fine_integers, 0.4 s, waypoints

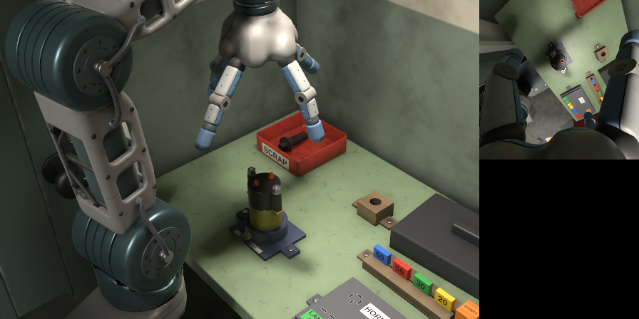R 470 110 260, 0 0 -100, 22 -97 0, 160, tips 0 -93 157, 124 0 139, 0 93 158, -124 0 138. Camera -18 -542 767, 45 67 -59, 80 -60 -7
47033,10952,25973,-31206,-3514,-31,16040,0,-9343,15728,12356,0,13855,0,9287,15755,-12397,0,13772

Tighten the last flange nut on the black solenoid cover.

done
